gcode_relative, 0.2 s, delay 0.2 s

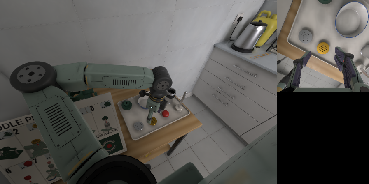R 463 -240 81, 1 0 -100, 49 -87 0, 72. Base. Head -26 47. Camera 228 -36 577, 61 -31 -73, -45 -90 0

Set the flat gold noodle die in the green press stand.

G91 G1 X-0.2 Y-0.3 Z-0.8
